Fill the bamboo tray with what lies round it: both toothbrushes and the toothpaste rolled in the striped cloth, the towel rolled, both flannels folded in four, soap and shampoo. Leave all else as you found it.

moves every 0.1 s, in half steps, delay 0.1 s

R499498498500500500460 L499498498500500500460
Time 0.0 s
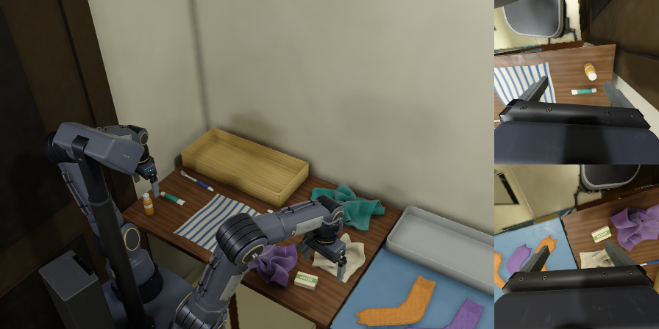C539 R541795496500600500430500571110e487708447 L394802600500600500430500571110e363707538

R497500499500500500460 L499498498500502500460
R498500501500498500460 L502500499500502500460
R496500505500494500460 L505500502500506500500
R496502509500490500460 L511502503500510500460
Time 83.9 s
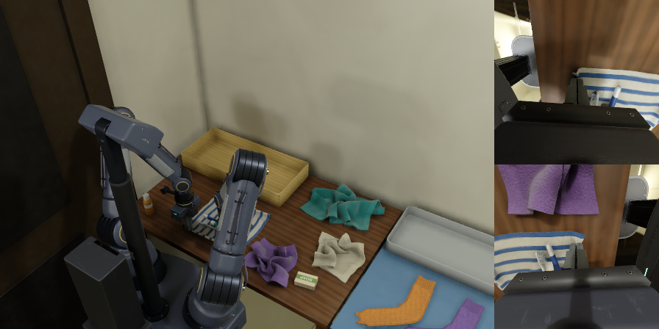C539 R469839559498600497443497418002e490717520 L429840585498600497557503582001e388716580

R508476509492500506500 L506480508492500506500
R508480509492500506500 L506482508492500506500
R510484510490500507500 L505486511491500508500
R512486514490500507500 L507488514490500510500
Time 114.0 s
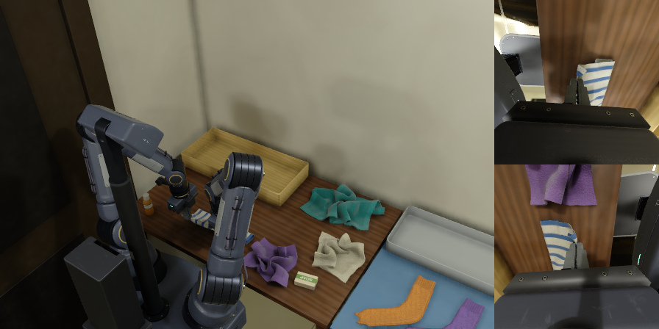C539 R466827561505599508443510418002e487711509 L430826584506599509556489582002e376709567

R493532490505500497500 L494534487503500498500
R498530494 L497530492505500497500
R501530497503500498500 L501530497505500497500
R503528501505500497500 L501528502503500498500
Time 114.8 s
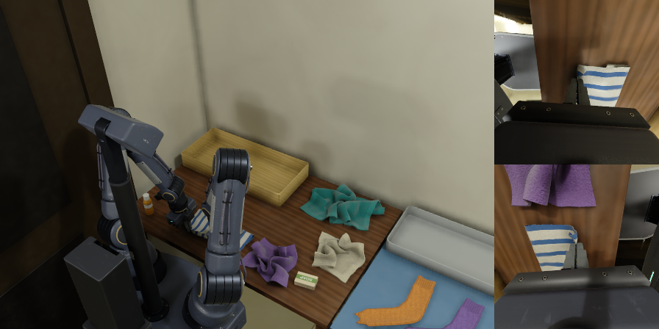C539 R466839560509599514444516419002e479713518 L429840583509599514556483581002e388712573

L500502500
hold
R499498498
hold
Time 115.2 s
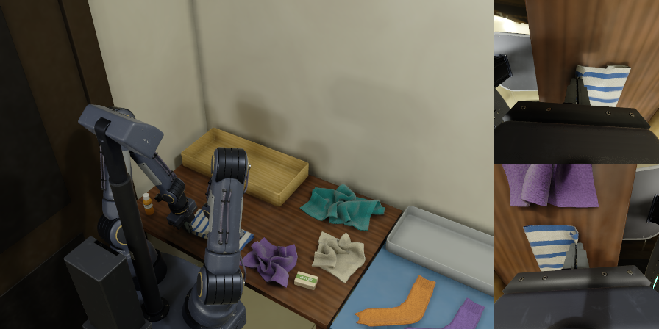C539 R466841560509599515444517419002e478714519 L429841584510598515556482581002e390712574

R499498498499500498518 L499498498500500500518
R499498498
R497498499501500497500 L499498498501500502500
hold
R498500497500500500500 L499500496
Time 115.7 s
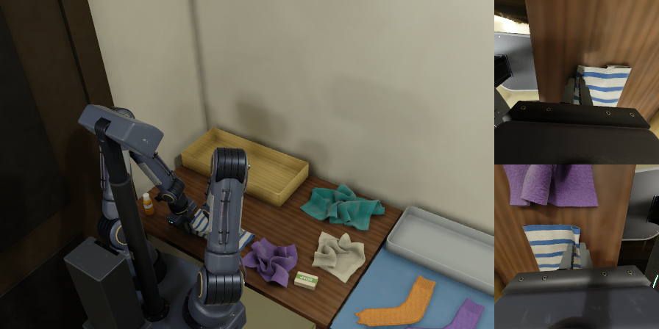C539 R466841560510598514444517419019e477714519 L429841584510598515556482581016e390712574

R497500492498500501500 L497500492498500501500
R495500489497500502500 L493500490497500502500
R491500484495500503500 L490500485495500503500
R487500482493500505500 L487500482493500505500
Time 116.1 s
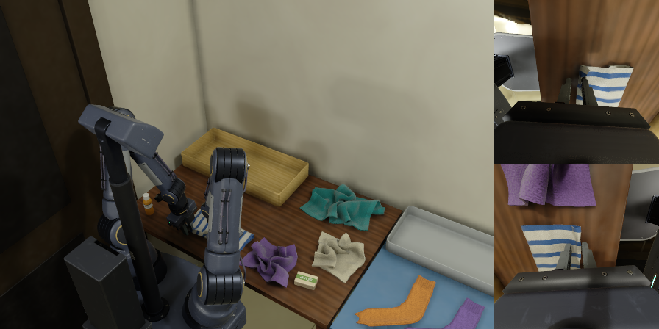C539 R465841559510599513444516419020e477714519 L428841583509599514556484581020e390712574

R486500480493500505500 L488500479492500506500
R486500480493500505500 L489500481492500506500
R489500481492500506500 L489500484493500505500
R493498486492500506520 L491498487493500505520
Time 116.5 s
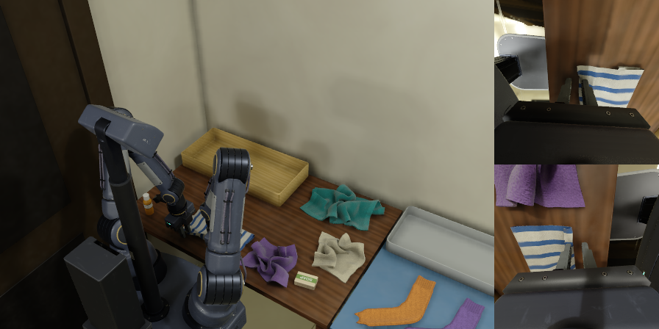C539 R462841555506599508444511418020e479714519 L426841579505600508556490582020e388713575

R493492490493500505500 L495494489493500505500
R495486493493500505500 L497486492493500505500
R494480495493500505500 L500480493493500505500
R495478496495502503500 L500478493495500503500
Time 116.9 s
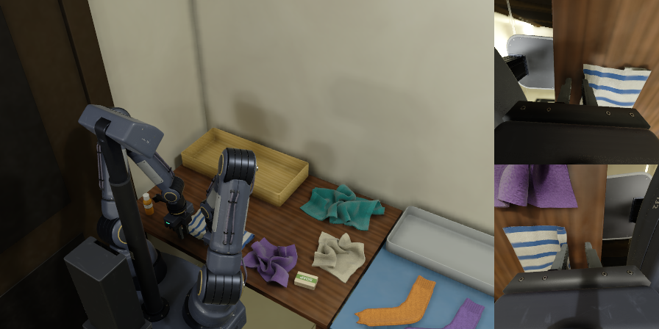C539 R461840554503600503444504417039e484714518 L425840577502600504557496582025e386713575

R494478499497500502500 L502478492497500502500
R498480501497500502534 L505480497497500502534
R501484509 L512482504
R506486520 L521484512
